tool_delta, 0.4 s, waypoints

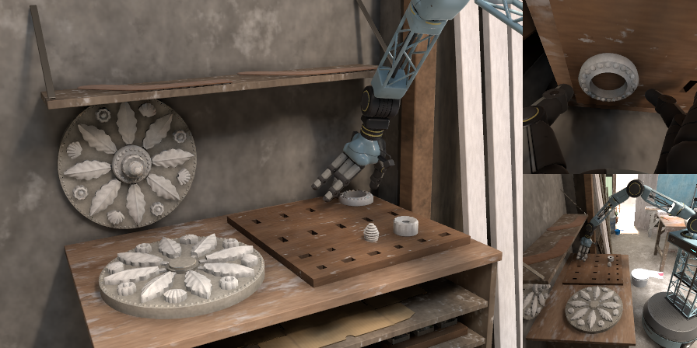R 252 478 1548, -18 93 32, -87 0 -49, 112, tips 0 -69 176, 30 124 157, 0 66 178, -30 123 159. Base. Camera 541, -1 27 96, 100 5 0

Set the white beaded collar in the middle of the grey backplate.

R505501513500500500493t500506500i500500500m500497500r500502498 B500500500
